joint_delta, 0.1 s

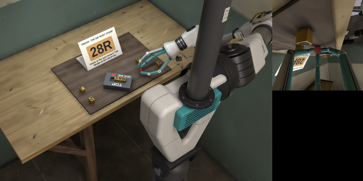R joints 57 71 -103 84 -8 40 -4, 529 -268 837, 31 79 -53, -71 56 43, 19, tips 0 -18 199, 15 9 199, -10 6 197. Torso joints 410. Base. Camera -389 467 2010, 52 -41 -75, -59 -81 3

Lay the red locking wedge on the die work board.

R495502501493503507493485t500505499i495494498m499500500 B500500500
